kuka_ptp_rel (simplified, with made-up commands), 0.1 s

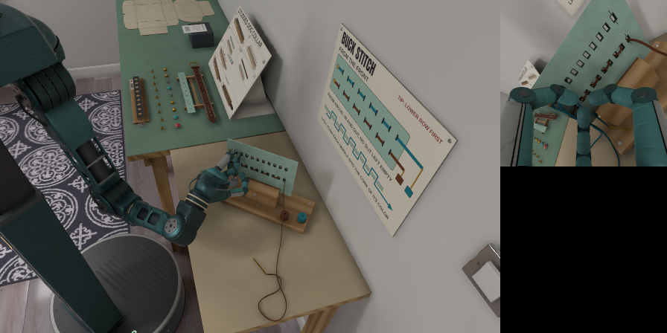R joints 89 14 97 115 -84 98, 331 -376 167, 97 -6 -23, -24 -19 -95, 16, tips 0 -16 136, 14 8 136, -14 8 136. Torso joints 579. Base. Camera -194 -753 889, 56 37 -74, 59 -81 4

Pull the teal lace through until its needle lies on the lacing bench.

PTP_REL {A1 -0.24, A2 2.32, A3 -6.61, A4 3.02, A5 -6.21, A6 -5.71}
